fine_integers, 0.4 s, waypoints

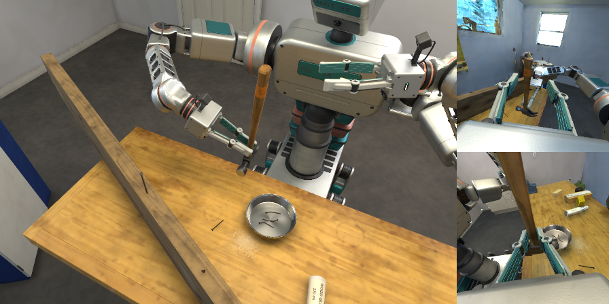R 544 -121 206, -5 92 -40, 100 5 -1, 22. L 473 35 443, 35 -93 -8, -93 -35 -9, 72. Camera 1112 94 825, -62 -30 -73, -45 89 1
54433,-12090,20585,-14627,-15272,-9464,2161,47326,3540,44339,15107,-11502,14813,7186

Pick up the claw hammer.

54343,-9707,21283,-11160,-16559,-7912,37,50604,-558,44764,14704,-9962,15001,7188
